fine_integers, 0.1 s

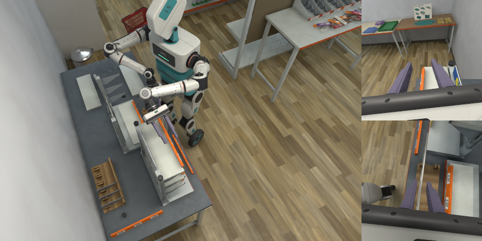R 317 74 176, 21 42 -88, 92 -39 3, 26. L 589 483 554, 21 86 -47, 97 -24 0, 54. Base. Camera 1017 956 1709, -40 -37 -84, -67 74 -1
31678,7409,17640,-23530,-15788,-6183,2565,58862,48267,55408,-17740,-13934,-10656,5384,0,0,0

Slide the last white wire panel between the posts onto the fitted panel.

31677,7409,15340,-23533,-15800,-6192,2565,58845,48294,55405,-17755,-13922,-10681,5384,-11,7,1
